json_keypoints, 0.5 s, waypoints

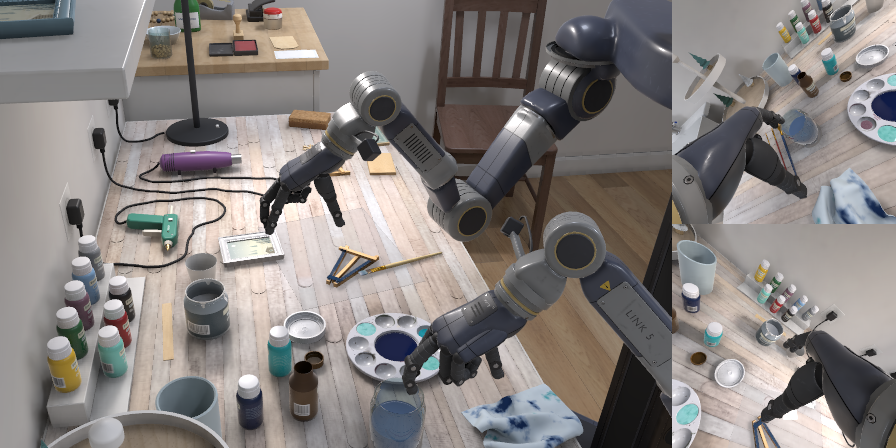R 584 -95 183, 0 0 -100, 100 0 0, 96, tips 15 -12 123, 23 105 124, 6 106 125, -10 39 70, -21 39 62. L 427 240 140, 0 0 -100, -100 0 0, 96, tips 15 12 123, 23 -105 124, 6 -106 125, -10 -40 66, -21 -39 60. Camera 693 847 768, -14 -84 -53, -99 16 2
{"right": {"points": [584.4, -94.9, 303.1, 526.2, -94.8, 183.2, 642.2, -95.1, 183.0], "thumb": [15.1, -12.2, 123.0], "index": [23.2, 105.2, 124.4], "middle": [5.9, 106.2, 125.3], "ring": [-9.8, 39.3, 70.2], "little": [-21.5, 38.6, 62.1]}, "left": {"points": [427.1, 240.8, 260.3, 369.0, 240.2, 140.4, 485.0, 240.4, 140.3], "thumb": [15.1, 12.2, 123.0], "index": [23.2, -105.2, 124.4], "middle": [5.9, -106.1, 125.3], "ring": [-9.7, -40.3, 66.0], "little": [-21.5, -38.8, 60.0]}}

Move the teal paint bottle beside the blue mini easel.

{"right": {"points": [599.0, -58.8, 275.5, 566.6, -36.7, 155.9, 641.2, -50.2, 157.2], "thumb": [15.2, 12.3, 124.4], "index": [23.6, 78.0, 125.3], "middle": [6.3, 82.3, 125.3], "ring": [-10.4, 40.2, 66.0], "little": [-21.5, 39.0, 60.7]}, "left": {"points": [430.9, 208.7, 254.6, 412.7, 174.5, 134.7, 487.9, 189.9, 143.7], "thumb": [15.2, -11.4, 124.4], "index": [23.8, -81.6, 125.2], "middle": [5.9, -82.1, 125.3], "ring": [-9.7, -40.6, 66.2], "little": [-21.4, -39.0, 60.7]}}
